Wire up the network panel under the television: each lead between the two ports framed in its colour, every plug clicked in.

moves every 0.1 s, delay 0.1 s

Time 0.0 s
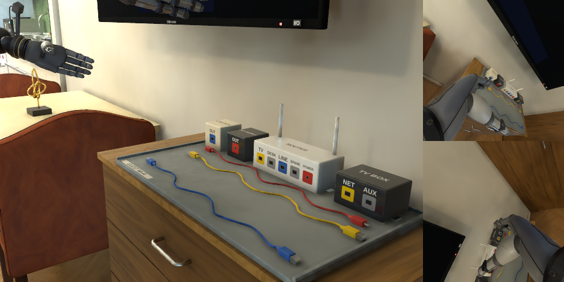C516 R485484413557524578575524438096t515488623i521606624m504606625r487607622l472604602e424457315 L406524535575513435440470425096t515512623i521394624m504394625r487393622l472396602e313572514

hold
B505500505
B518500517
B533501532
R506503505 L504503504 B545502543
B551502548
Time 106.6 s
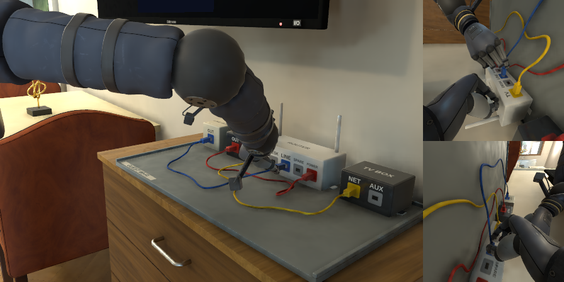C516 R535584484563561548440500580005t515533624i515561625m506543574r490540562l478540557e499512379 L536571508567566533454502589000t513461623i517450625m507456568r490458560l479460555e418526525

R504503502t499501500r500500502l500500501
R505502503t500503500r500500502l501499501
Rt500505500i500497500
hold
R503503502t500504500i500496500
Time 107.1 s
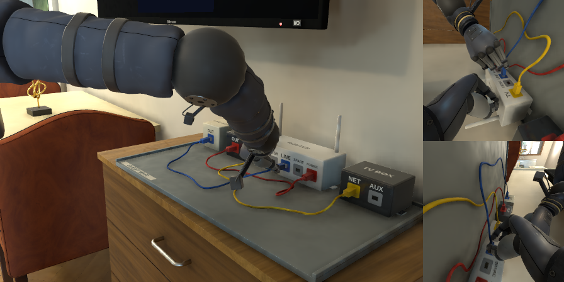C516 R536584484563562548440500580001t515536624i516559625m506544574r490540566l479539559e499512379 L536571508567566533454502589000t513461623i517450625m507456568r490458560l479460555e418526525

Rt500504500i500496500
Rt500504500i500496500
Rt500504499i500496499
Rt502517494i503484494m500500498r500500498l500501498
Rt503528487i505473487m500500497r500500497l500500497
Rt503532485i506469484m500500497
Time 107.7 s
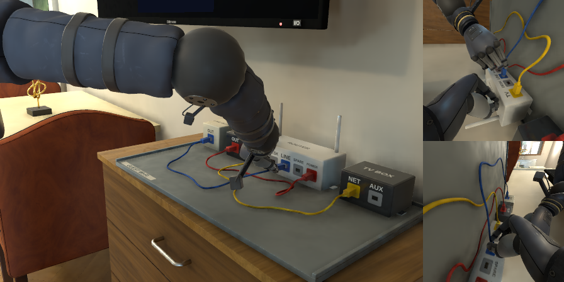C516 R536584484563562548440500580000t516539624i516556626m506544573r490540565l479539558e499512379 L536571508567566533454502589000t513461623i517450625m507456568r490458560l479460555e418526525

Rt503531485m500500497r500500497l501500497
Rm500500497r500500497
Rm500500497l501501498 Lt501498499
R505503503m500500497r499500497l500500498 Li501500500
R507502504 L499521503
R510502505m500500497r500501497l500500498 L499521502
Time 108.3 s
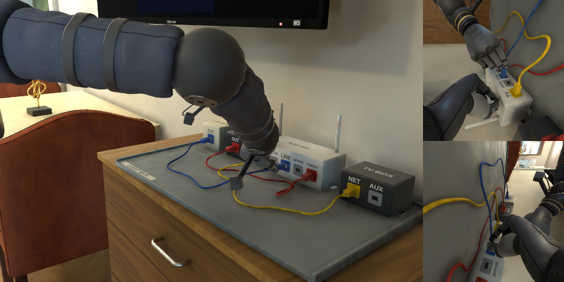C516 R536584484563562548440500580000t515541624i517555626m507544568r490540560l479540554e499512380 L536571508567566533454502589000t513461623i517450625m507456568r490458560l479460555e418526525

R513502507 L498521501
R514501508m500500497l500501499 L498521500
R516500508 L498521499500501504500
R516500508m500501498r499501499l500501499 L498521498
R516501508
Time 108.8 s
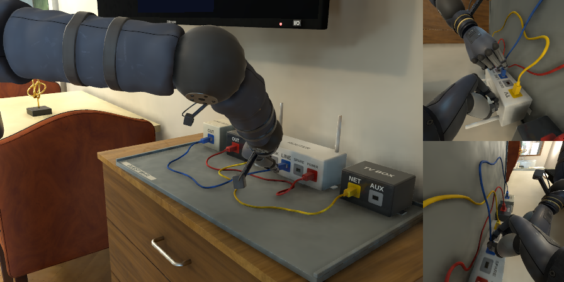C516 R537584484562562548439499579000t516541624i517556626m507544564r491541557l479540552e499512381 L536571508568566534454502589000t513461623i517450625m507456568r490458560l479460555e418527525

R516502508 L499521500t501497499
Rr500502499l500501500
R511502506 L500521502
R504501504 L500520503
R502501502 L500520504
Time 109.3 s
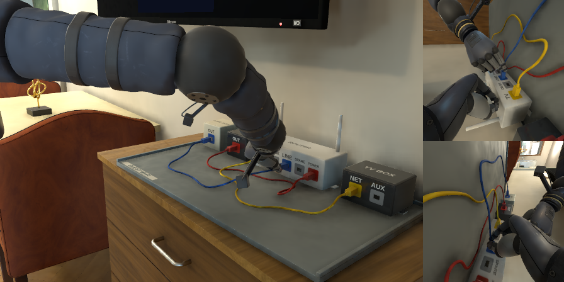C516 R538584485562562548439500579000t516541624i517556626m507545563r490543556l478542551e499512382 L536571508568566533454502589000t513462623i517451625m507456568r490458560l479460555e418527525

R500502502 L500520505
R499501502 L500516505t501497499
R499501501 L501510505
R499500501 L502505504
R498499500 L502500503
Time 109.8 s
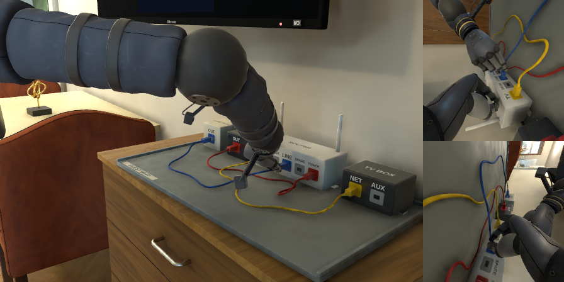C516 R538584485563562547440500580000t515541624i517555626m507545563r490543556l478542551e499512381 L536571508567567533455501589000t513462623i518451625m507456568r490458560l479460555e418526525

L500493503
L498485503
L497483502
L497488503
L498494502
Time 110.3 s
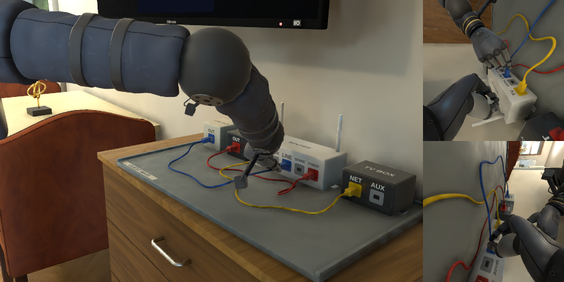C516 R538584485563562547440500580000t515541624i517555626m507545563r490543556l478542551e499512381 L536566509565568533455500589000t513461623i518450625m507456568r490458560l479460555e418523527

hold
hold
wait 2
Li500501500
L498500499
Lt501497500
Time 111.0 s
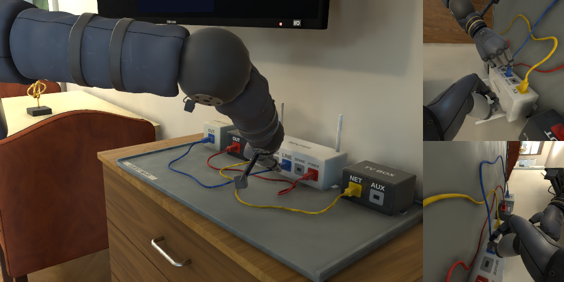C516 R538584485563562548440500580000t515541624i517555626m507545563r490543556l478542551e499512380 L536564510565568533455500589000t513461623i518450625m507456568r490458560l479460555e418522527

hold
hold
Li500502499
L498499500
R499500500t503523489i504476488m500500502r500499501l500499501 L491498501500499500500t501500500i500499500m500500501r500501501l500500501
R500500500t501507496i501491495m500499505r500498504 L482496504501498499500t501507500i499491501m500500503r500501503l501501502e486490523
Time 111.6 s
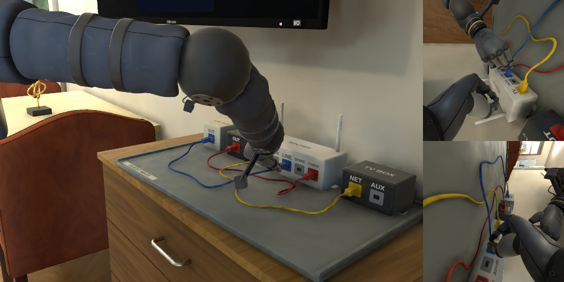C516 R538584485562562548440499580000t515541624i517555626m507545563r490543556l478542551e499512380 L535564510565568533454500589000t513460623i518449625m507456568r490458560l479460555e417522528

R501500500t500493500i499505499m500498509r500499506l501497505 L472496509501497499500t501513501i499485501m500500505r500501505l500501504
R500499500t500496501i499502500m500499505r500498508l501498507 L465498512500497499500t501512501i498486500m500500505r500501505l500501504
R497491500t501489501i499508501 L461499516500496499500i498492500r500500502l500500502
R494481500t500492501i499507501m500500502 L459501519501496499500r500500501l500500501
R489473506499500501500t500495500i499504500r500500502l500500502 L459504522501496499500
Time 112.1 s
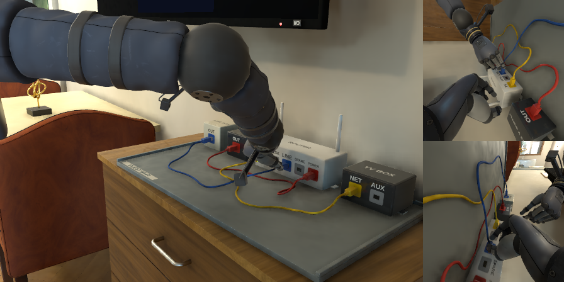C516 R537581485562562548440500580005t515532624i516561626m507544570r490540565l479539558e499511381 L518563517564566538449500586013t515473624i516434626m507456574r490460565l478461559e405518544

R483468516498500502500t500505500i500497500m500500504r500500501 L460506524501496498500
R479469528497500503500t500507500i501494500 L462510526501496498500t500499500i499500499l501500500
R478473537496500504500i501494500 L465513527501495499500
R478479543496499504500t500506500i501494500 L468519527501494499500
R479483545497499503500t500505500i500494500 L472523526501494498500
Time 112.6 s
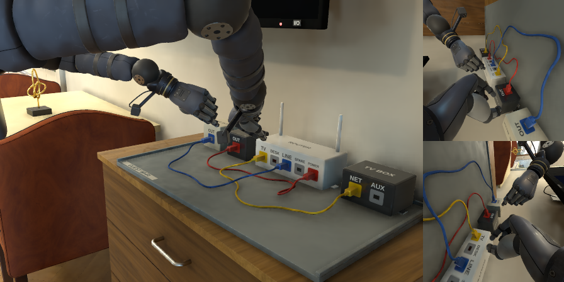C516 R528566499559567545439500580000t515536625i516558626m507544574r490540566l478539560e500492391 L498568531563563545442500581013t515473624i515434625m507456574r490460566l479461559e384523557

R478488546497500503500t500505500i500494500 L480527522501496498500
R479491548498500503500t500503499 L488528516
R480495549498499504500t501512496i502487496m500500498r500500498l501500498 L495525510
R481498549497499504500t502523491i504477490m500500497r500500497l501500497 L500520505
R481501549497500503500t502519493i504481492m500500497r500500497 L501513502
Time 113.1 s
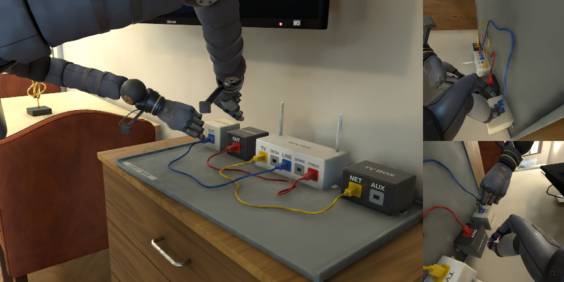C516 R517561525554573542438500579000t515541624i517551626m507544573r490540565l479539559e494482419 L491581541562561549438501579013t515473624i515433625m507456575r490460566l479461559e372532559

R481505548497500503500t501510496i502491496m500500497r500500497l501501497 L500507501t500499500i500501500
R482509542t501503499i501497499m500500497r500500497 L500502500t500496500i500503500
R485511535500499501500m500500497r500500497l500500498e483520531 L500501500
R490514524500500501500t501503499m500500497r500501498l500501498e491523519 Lt500496500i500503500
R494514515e495520512 Lt500497500i500504500
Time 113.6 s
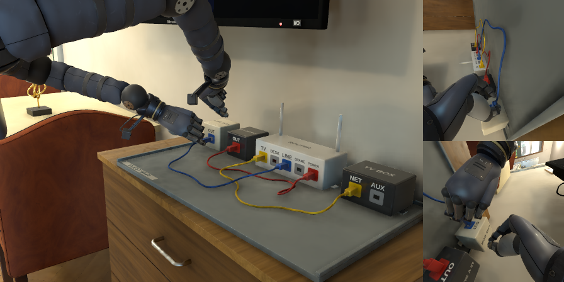C516 R508566548550577540438500578000t515541624i517553626m507544568r490540560l479539555e481486445 L491585541562561549438501579008t515469624i515436625m507456574r490460566l479461559e373534558

R497510508l500501500e498514506 Lt500497500
R498506504m500500501e500509502 Lt500497500i501504500
R499503501r499501501 Lt500497500i501504500
Rt500503498 Lt500497500
Ri501496499 Lt500497500i500504500
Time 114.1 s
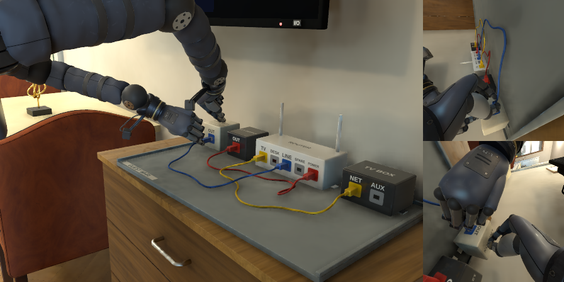C516 R507570551550577539438500579000t515541624i517552626m507544568r490541560l479541554e480492449 L491584541562561549438500579001t515465624i516442625m507456574r490460566l479461559e373534558

Lt500496500i500504500
Lt500496500i500505500
Lt500496500i500500499
Ri500497499 Lt500494500i500500499
R500503500
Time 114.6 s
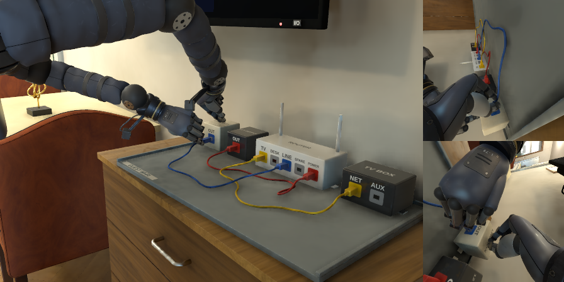C516 R507570551550577539438500579000t515540624i518552626m507544568r490542561l478541555e480492449 L491584541562561549438500579000t515462625i516443626m507456574r490460566l479461559e373534558

R500507499 L501500500t499494500
R499509499 Lt501489496i502511497m500500499r500500499
R499512499 L502501501t502477490i504523491m500500497r500500497l500500498
R499515499i501499499 Lt504468483i507533484
R499517499 L503502502m500500497r500500497l501500497
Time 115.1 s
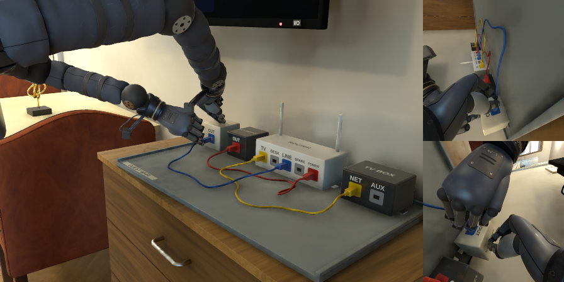C516 R507571551551576540439499579000t514539624i517550625m507544568r490542561l478541555e481494448 L491584541562561549438500578000t515457624i518443626m507456572r490460564l479461558e373534558

R499518499t501504499 L504501504t505475487i503526486m500500497r500500497
R498518499i501501500l500499501 L506500506t506473486i505528485m500500497r500500497l501499497
R497519498t501504498m500500501 L508499508m500500497r500500497
R496519498r500500501 L509499511m500500497r500500497l500500498
R494520498l501500500 L510500513m500500497r500499497l500500498
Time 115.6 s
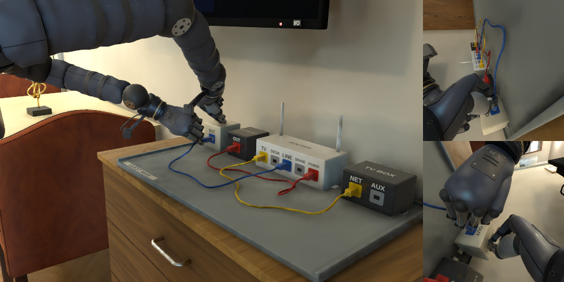C516 R507571551552575541439499579000t514539624i517550625m507544569r490542561l478540555e481495448 L491584541562562548438501579000t513454623i517446625m507456568r490460560l479460554e374533558

R493520498i501501500 L511500514m500500497
Rr500500499 L511500514m500500497l500499498
Rm500500499 L510500514r499499499
hold
Ri501502500
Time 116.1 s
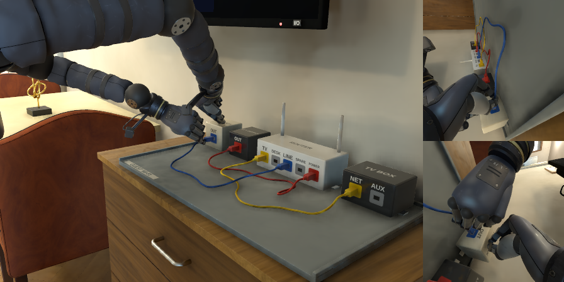C516 R506571551552575541439499579000t514538623i517549625m507544568r490541561l479540555e481495448 L492584543562562548439500579000t514454623i518447625m507456564r490459557l479460551e376531558

R496520499 L507499507m500499499r500499499l500499499
R497519500 L504499503
R498518500t500504498 L503500500r500498499
R499517500 L502500498
R500513500i501504501 L501499498500500500500
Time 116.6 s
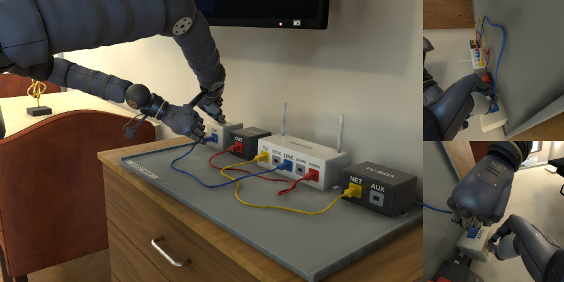C516 R507571551552575541439499579000t514537623i517548624m507544568r490541561l479540555e481494448 L493585543562561549438500578000t512453623i518447625m507455563r490457556l478459551e375532558

R501508500t501504499i501504501 L501498498
R501503500 L501498498
R501498500e501499499 L500498498
R501491499i500504501
R502484498 Lt507476487i504526486
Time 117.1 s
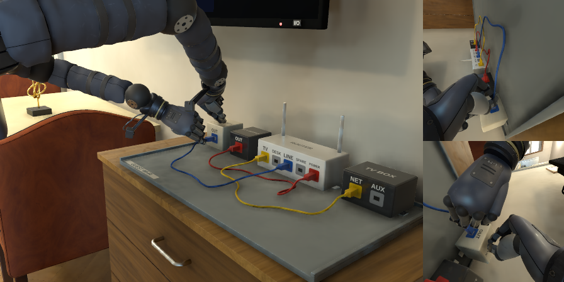C516 R507570551550577539438500579000t514538623i518549625m507544568r490541561l479540555e481493448 L492585543562562549438500578000t512453623i517447625m507455563r490457556l478459550e375533558

R502483496i500503500 Lt506481491i503520490
R502488495t500503499i500503500 Lt506478489i503523488
R503494497i500503500 Lt507475487i505526486
R501498498 Lt507474486i505527485
Ri500502500
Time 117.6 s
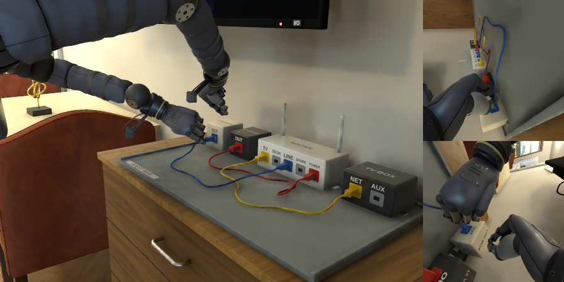C516 R508564550550577539438500579000t514538623i519549625m507544568r490541561l479540555e481488446 L492584543562562549438500578000t511454623i517447625m507455563r490457556l478459550e375533558

hold
hold
L500498498
Rt500504499
R499499499i500502500
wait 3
Lt507476488i505525487l500500501
Lt506488494i503514493m500500502r500502503l501501503
Lt504506500i499498499m500501508r500502507l501502507
Lt503515502i498490501m499500508r500502506l500502505
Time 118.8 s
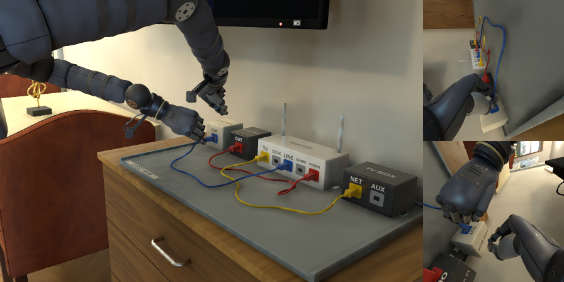C516 R508564550550577539438500579000t514538623i519549625m507544568r490541561l479540555e481488446 L493584543562562549438500578000t512454623i518447625m507455563r490457557l478459552e375533558

Lt502516502i497487502m499500506
Lt501511502i497488502m500500502r500500502l500500502
Lt500504500m500500502r500500502
R500500500 Li499500500r500500502l501500502
Lm500500502r500500502
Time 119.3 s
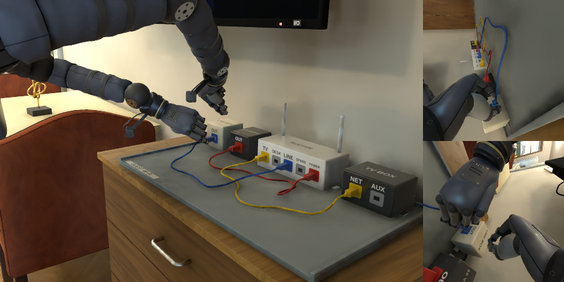C516 R508564549550577539438500579000t514538623i519549625m507544568r490541561l479540555e481488446 L493584542562561549438500579010t515470625i515435626m506456572r490459564l478461558e375532558

L500501499500501500500i500502500l501500501
L500500499500502500500m500501501r500501501
L501500499500502500500m500501501
hold
hold
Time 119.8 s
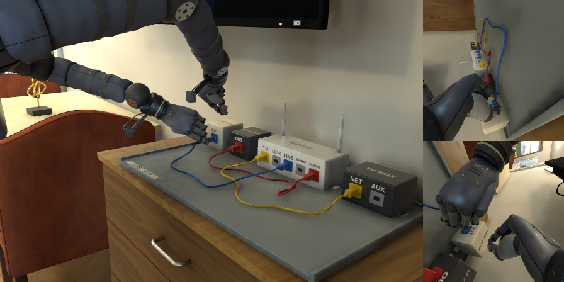C516 R508564549550577539438500579000t514538623i519549625m507544568r490541561l479540555e481488446 L493584542563561547440500580009t515470624i515436626m506456574r490460566l479461559e375531558

hold
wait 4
L501499500t500499500i500503499
L502498500t501494499i502509498m500500499r500500499
Lt500498500i500504500m499500500r500500501
Lt500497501i500503501m500500501
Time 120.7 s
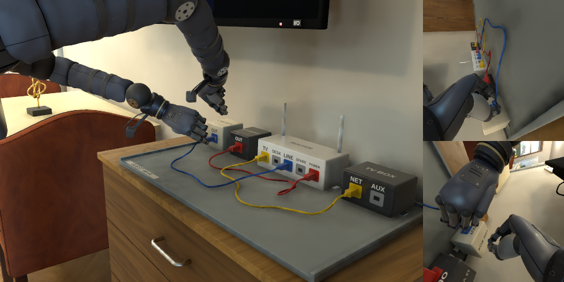C516 R508564550550577539438500579000t514538623i519549625m507544568r490541561l479540555e481488446 L493584542563562547440500580005t515468624i516440625m506457574r490460566l479461559e376531558

L500499500t500498501i500502501m500500501
Lt500496500i501505500
Lt500494500i501507500
Lt500494500i501506499
Lt500496500i500501500
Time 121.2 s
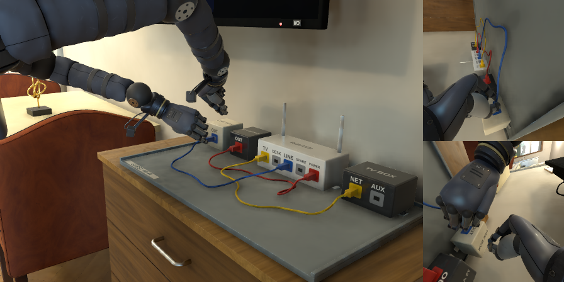C516 R508564549550577539438500579000t514538623i519549625m507544568r490541561l479540555e481488446 L493583542563562547440500580000t515464625i516445626m506457575r490460567l479461559e376530558

Lt501486495i503516495m500500498r500500498l500500499
Lt502474489i505528488m500500497r500500497l500500497
Lt503467484i506536482m500500497r500500497
Ri500502500 Lm500500497r500500497l501500497
Lm500500497r500500497
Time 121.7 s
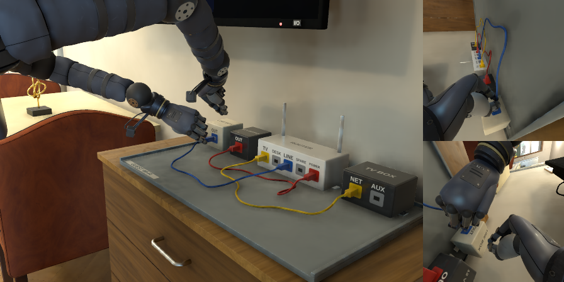C516 R508564549550577539438500579000t514539623i519549625m507544568r490541561l479540555e481488446 L493584542563562547440500580000t515461625i517448626m506457572r490460564l479461557e376531558

L501499501t504470486i506529484m500500497r500500497l501499498
L502499502t503473488i505527487m500500497r500500497l500500498
L502499503t504470486i506529484m500500497r500500497l500500498
L502499504t505468484i507532482m500500497l500500498
Lm500500497r500499498l500499498
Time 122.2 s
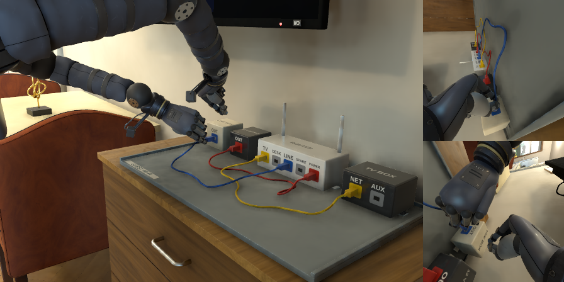C516 R508564549550577539438500579000t514539623i519549625m507544568r490541561l479540555e481488446 L493584542563562547440500580000t514461625i517449626m506456567r490460559l479460553e376530558

Lm500500497
Lm500499498r500499499l500499499
Lr499499499l500499499
Lt504469485m500499499
L501499501t503477490i504523489m500500502r500500501l500500501
L500499499t502494497i501504497m500501507r500499504l501501503
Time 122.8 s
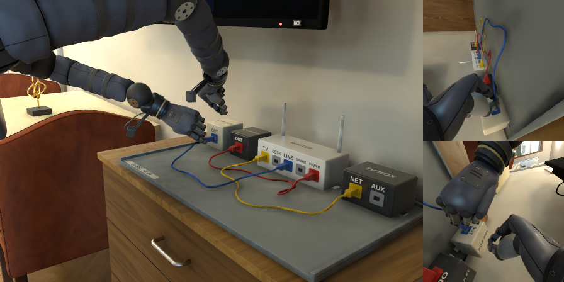C516 R508564549550577539438500579000t514539623i519549625m507544568r490541561l479540555e481488446 L493584542563562547440500580000t514460624i517448626m506455563r490459557l478459551e376530558

L500500499t501506500i499491500m500500508r500501505l501502507
L500499499t501509500i498489499m500500506l500501504
L499497498t501509501i498489500m500500505r500502504
L499497499t500505500i499494500m500500502l500500502
Lt500501500i500499501m500500502r500500502
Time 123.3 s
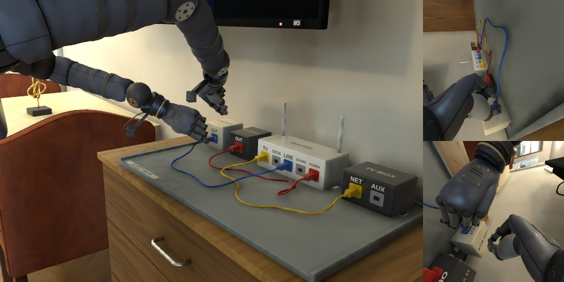C516 R508564549550577539438500579000t514539623i519549625m507544568r490541561l479540555e481488446 L493583542563561547440500580007t515469624i515437625m506456573r490461563l478460557e376531558

L500500500r500499502
Lt500499500l500500501
hold
Li500502500
Lt501494499i501508498m500500499l501500500
Lt500497500i500504500m500501500l501500501
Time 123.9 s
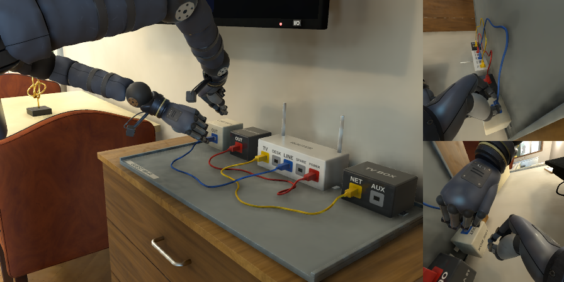C516 R508564549550577539438500579000t514539623i519549625m507544568r490541561l479540555e481488446 L493583542563561547440500580006t515468624i516439626m506456574r490460566l478461559e376530558

Lt499496500i500504500
L500500500t499498501i500503501
Lt500497500i501505500
L500500500t500495500i500503500
Lt500494500i500500499
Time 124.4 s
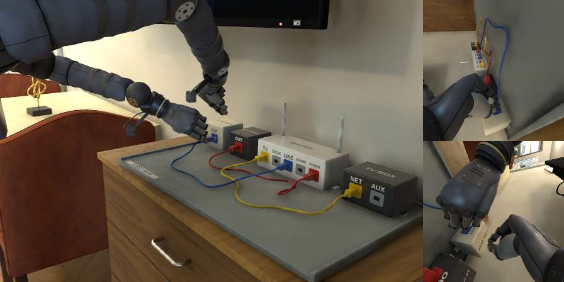C516 R508564549550577539438500579000t514539623i519549625m507544568r490541561l479540555e481488446 L493583542563562547440500580000t515464625i516444626m506457574r490460566l479461560e376530558

Li500500499
Lt501492497i502511497l500500499
Lt502482492i504524492m500500497r500500497l500500498
Lt503472486i506533484l500500497
Lt503468484i506533482m500500497r500500497
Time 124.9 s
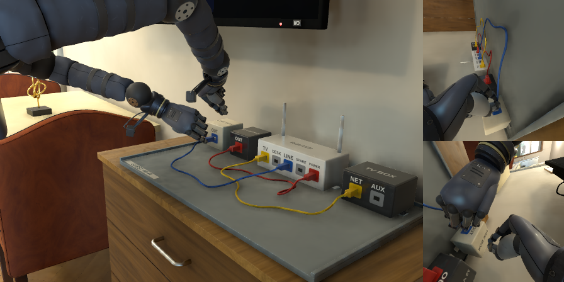C516 R508564549550577539438500579000t514539623i519550625m507544568r490541561l479540555e481488446 L493583542563562547440500580000t516462625i517446626m506457573r490460564l479460558e376530558

L501500502m500500497r500500497l501500498
L501500503m500500497r500500497l501499498
L502501504m500500497r500500497l501499498
L502501506m500500497r500500497l500500498
Lm500500497l500500498
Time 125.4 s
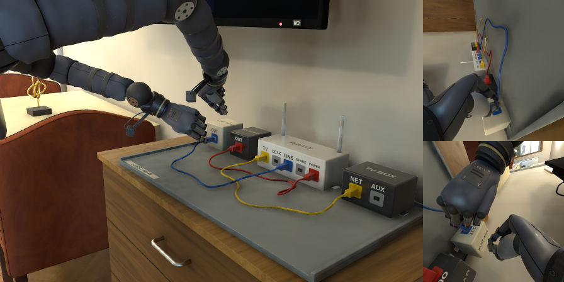C516 R508564549550577539438500579000t514539623i519550625m507544568r490541561l479540555e481488446 L493583542563562547440500580000t516461625i517446626m506457568r490460560l479460555e376530558

L502501505m500500497r500499497l500500498
Lm500500497l500499498
Ri500502500 Lm500499498
R501502501 Lr499499499l500499499
R502508506500501500500 Lm500499499l500499499
R502515510500502500500e497518509 Lm500499499r500498499
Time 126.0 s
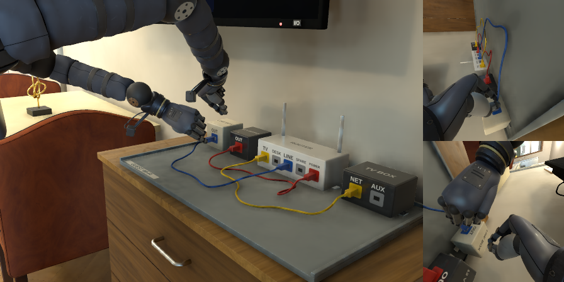C516 R508564549550577539438500579000t514539623i519550625m507544568r490541561l479540555e481488446 L493583542563562547440500580000t516461625i517446626m506456563r490459557l478459552e376529558

R502516508500502500500e498517507
R501513504e500512502
R501511501e501510501
R501511499e501508500 L503501504
R500511499e501507501 L503502505
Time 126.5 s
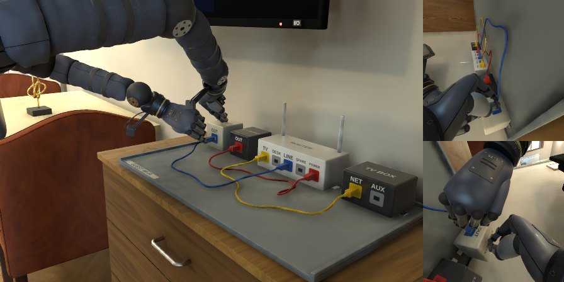C516 R508570552551577539440500580000t514539623i519549625m507544568r490541561l479540555e481496448 L493583542563562547440500580000t516461625i517446626m506455563r490457556l478458551e376529558

R500515499i500502500e501509501 L504502506
R500518500i500502500e501512500
R500520499i500502500 L505503506
Ri500503500
hold
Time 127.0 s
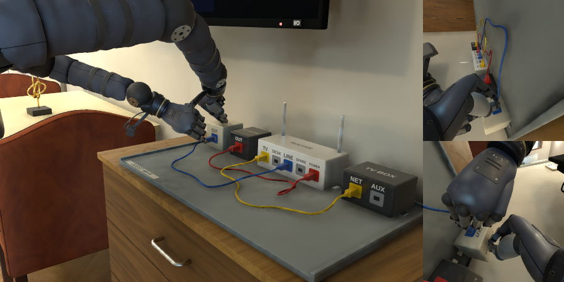C516 R508571552552575540441499580000t514538623i518549625m507544568r490541561l479540555e481497448 L493583542563561547440500580000t516461625i517446626m506455563r490457556l478458551e377529558

hold
R500520500 L505502508
R499520499t501503499 L507502510
R498520499 L508502511
R497521499 L508502511
Ri501503501 L507502509
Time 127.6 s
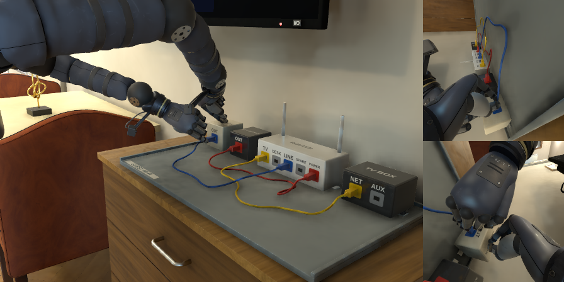C516 R508571552553575540441499581000t514538623i517549625m507544568r490541561l479540555e482497448 L494583543563561547440500580000t516461625i517446626m506455563r490457556l478458551e378528558

L506502509
hold
L506502508
hold
hold
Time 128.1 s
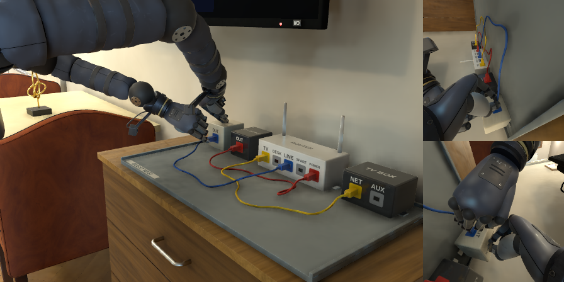C516 R509571552553574540441499581000t514538623i517550625m507544568r490541561l479540555e482497448 L495583544563562547440500580000t516461625i517446626m506455563r490457556l478458551e378527558

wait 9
Ri502502500
hold
Ri501502500
Ri501503500
hold
hold
hold
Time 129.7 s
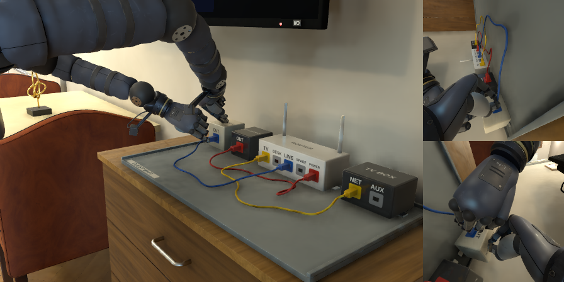C516 R509571552553574540441499581000t514538623i517549625m507544568r490541561l479540555e482497448 L495583544563562547440500580000t516461625i517446626m506455563r490457556l478458551e379527558

R496520498 L503502505
R497520498 L502502503
R498520499 L501503502
R499518499 L501503501
R500513499i501504501 L500502501
R500508499 L500501501
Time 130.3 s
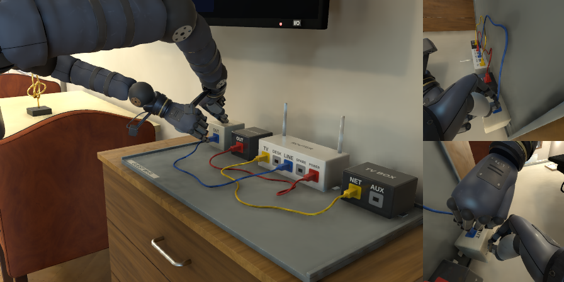C516 R509571552553575540441499580000t514538623i518548625m507544568r490541561l479540555e482497448 L495583544563561547440500580000t516461625i517446626m506455563r490457556l478458551e378529558

R501502500 L500501501
R501496500 L499500500
R501489499
R502482497i500503500 L498500499
R503483495i500503500
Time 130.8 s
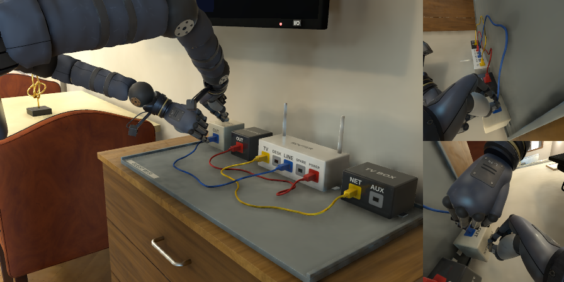C516 R509569552551577539440500580000t514538623i519550625m507544568r490541561l479540555e481494447 L495583543563562547440500580000t516461625i517446626m506455563r490457556l478458551e377529558

R503487495i500503500
R502493496i500503500
Ri500503500
Ri500503500
Ri500502500
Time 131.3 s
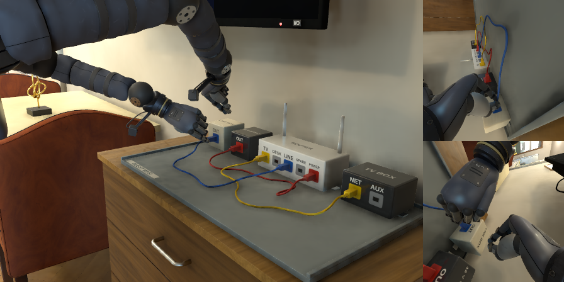C516 R510563550551577538440500580000t514538623i519549625m507544568r490541561l479540555e482489445 L495583543563561547440500580000t516461625i517446626m506455563r490457556l478458551e377529558

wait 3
R499500501
hold
hold
Rt501503499
hold
R501499496t501501500i500504501m500500501 Lt503473487i505529485m500500501r499500501
R504497488t500490501i499514502m500500503r500500502l500500502 L500500499t501491495i502510495m500501505r500501504l500500502
